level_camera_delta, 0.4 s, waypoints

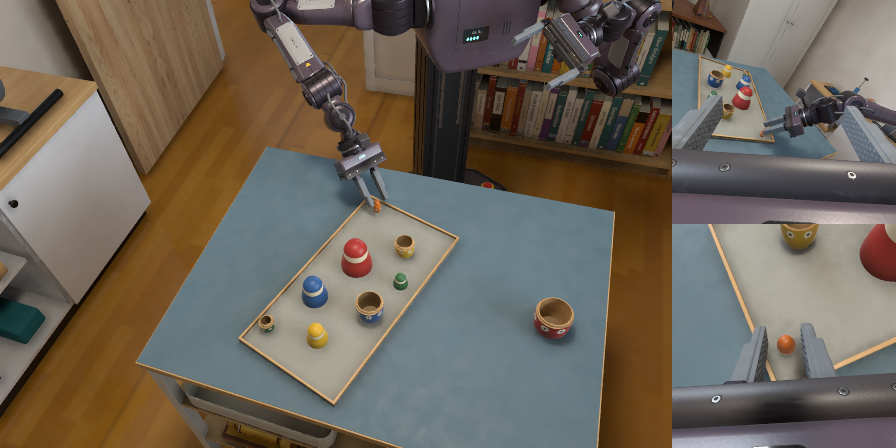R 12 1020 928, 37 74 -56, -84 0 -55, 30. L 353 742 1033, -87 7 -49, -48 -41 78, 110. Base. Camera 1071, -6 76 64, 100 8 0

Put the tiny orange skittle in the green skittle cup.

R500500499500500499470 L500500500500500500500
